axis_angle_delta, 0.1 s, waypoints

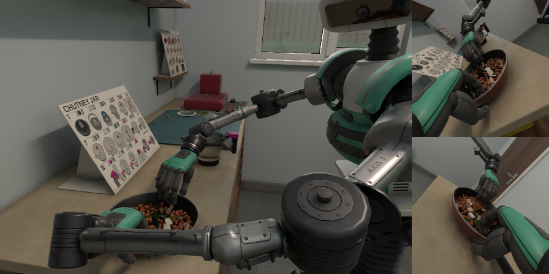R 522 71 835, 10 34 -94, 27 90 35, 28, tips 15 25 125, 21 68 126, 4 68 125, -13 69 122, -28 71 109. L 552 280 834, 0 -34 -94, 0 94 -34, 28, tips 15 -26 124, 21 -68 125, 4 -68 125, -12 -69 122, -27 -71 109. Base. Camera 334 732 1244, 16 -94 -32, -98 -17 3

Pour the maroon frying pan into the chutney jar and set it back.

right position: 0.0 -0.1 0.1; rotation: -0.89 -0.05 -0.46 0.5; gripper: 2.7; thumb: 0.0 0.2 0.0; index: 0.0 -0.2 0.0; middle: 0.0 0.0 0.0; ring: 0.0 -0.2 0.0; little: 0.0 -0.2 0.0
left position: 0.0 0.0 0.0; rotation: -0.75 0.65 -0.09 0.6; thumb: 0.0 0.0 0.0; index: 0.0 0.1 0.0; middle: 0.0 0.2 0.0; ring: 0.0 0.2 0.0; little: 0.0 0.1 0.0
base: 0.0 0.1 0.0
